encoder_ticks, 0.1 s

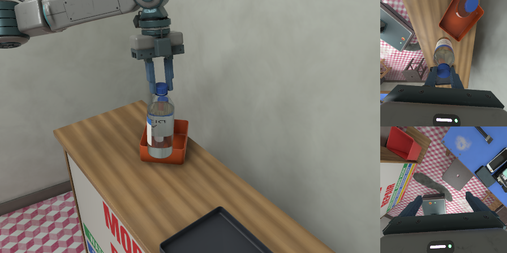R joints 48 0 68 0 -116 0, 726 -238 219, 0 0 -100, 0 -100 0, 110. L joints 20 64 83 74 -99 126, 533 623 281, 16 -20 -97, 77 63 0, 30. Torso joints 916. Camera 741 -41 667, -16 80 -58, 97 23 5
2594,2049,2819,2048,734,2048,110,2280,2772,2997,2895,924,3482,30,916

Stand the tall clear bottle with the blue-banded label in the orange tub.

2594,2049,2819,2049,734,2048,110,2319,2781,2885,2869,925,3421,0,916
